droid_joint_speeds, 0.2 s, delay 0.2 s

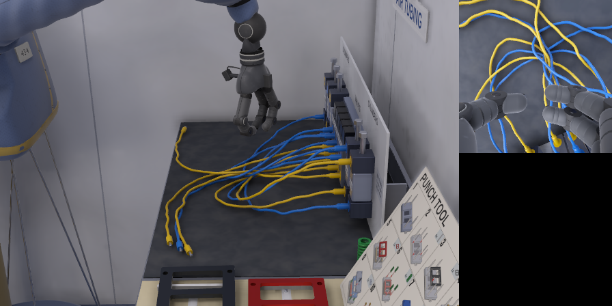R joints 118 31 -119 108 -70 15 105, 756 -159 164, 4 -2 -100, 53 85 1, 20, tips 0 -22 158, 15 21 160, -15 21 160. Torso joints 647. Base. Camera 774 -1792 821, -5 91 -40, 100 4 -3

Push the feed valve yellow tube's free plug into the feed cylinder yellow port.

[0.05, 0.39, -0.09, 0.28, -0.06, -0.14, 0.48, 0.87, 0.000, 0.000, 0.000, 0.000, 0.000, 0.000, 0.000, 0.000, 0.000, 0.000, 0.000, 0.000, 0.00]
